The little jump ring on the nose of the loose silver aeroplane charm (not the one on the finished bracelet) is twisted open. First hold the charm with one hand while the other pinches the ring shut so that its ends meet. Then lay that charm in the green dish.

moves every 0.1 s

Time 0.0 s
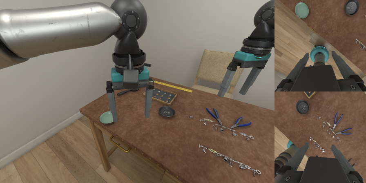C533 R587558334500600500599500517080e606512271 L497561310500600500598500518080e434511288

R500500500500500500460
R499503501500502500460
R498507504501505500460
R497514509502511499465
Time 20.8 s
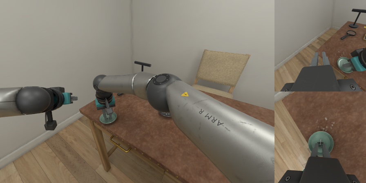C533 R465611359493598519594500533019e519537305 L429576356486556582599500517013e395520259

R500472500
R500464500
R500460500
R500467500
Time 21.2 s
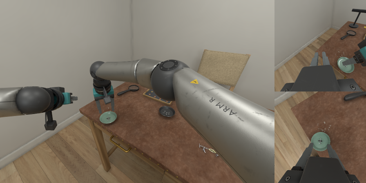C533 R465596359493598520594500533050e521528306 L429576356486556582599500517013e395520259

R500478500
R500489500
hold
hold
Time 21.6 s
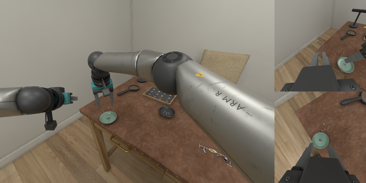C533 R465590359493598519595500533050e521525306 L429576356486556582599500517013e395520259

hold
hold
hold
hold
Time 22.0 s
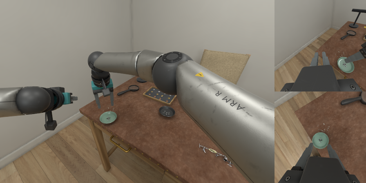C533 R465590359493598519595500533050e521525306 L429576356486556582599500517013e395520259

hold
hold
hold
hold
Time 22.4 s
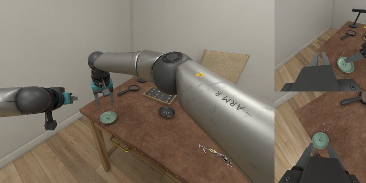C533 R465590359493598519595500533050e521525306 L429576356486556582599500517013e395520259

done
